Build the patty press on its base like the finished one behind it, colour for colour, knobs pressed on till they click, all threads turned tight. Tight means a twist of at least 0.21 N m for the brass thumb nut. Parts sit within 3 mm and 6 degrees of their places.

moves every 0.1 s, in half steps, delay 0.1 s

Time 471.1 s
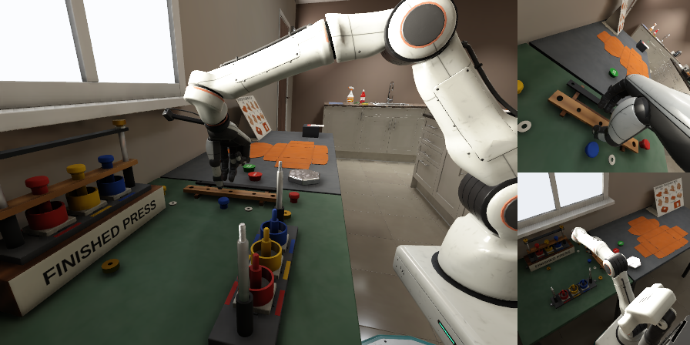C519 R473567433499600500525500597044t522534676i533599678m509599678r486557594l470555585e567477371

hold
R502502500
R502500500
hold
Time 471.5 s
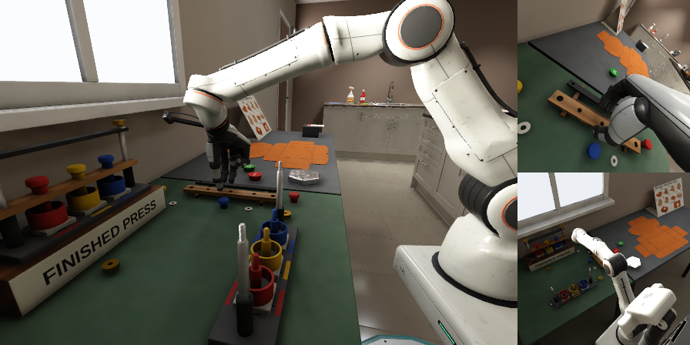C519 R473568433499600501525499597044t522534676i533599678m509599678r486557594l470555585e567478371

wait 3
R502498498
hold
R502498498
hold
hold
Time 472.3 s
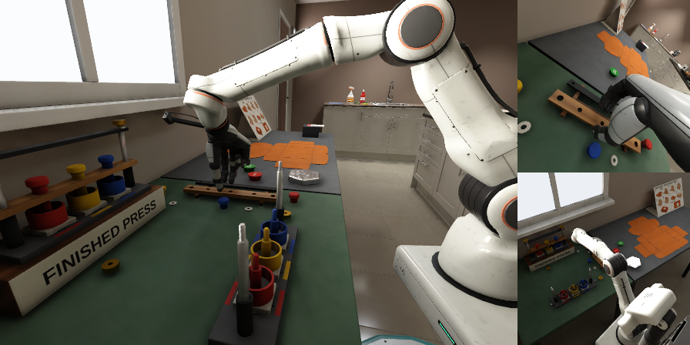C519 R473568433499600501525499597044t522534676i533599678m509599678r486557594l470555585e567478371

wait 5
R504502500
R504506500
R502512500
R502520500498500498500
R504524500
